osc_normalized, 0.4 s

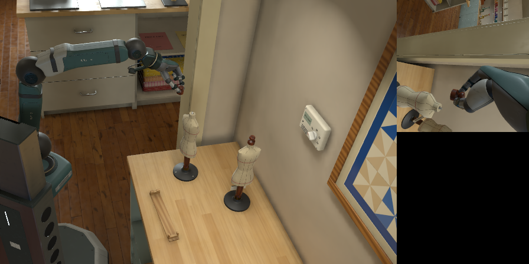R 362 -461 406, -15 -65 -75, 97 -23 0, 4, tips 15 33 124, 16 59 125, 7 45 63. Base. Camera -915 -901 1330, 74 20 -64, 34 -94 10

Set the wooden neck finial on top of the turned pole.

[-0.134, -0.340, -0.139, 0.000, 0.010, -0.135, 1.00, 0.004, 0.007, -0.006, 0.004, -0.009, -0.001, 0.000, 0.000, 0.000, 0.000, 0.000, 0.000]
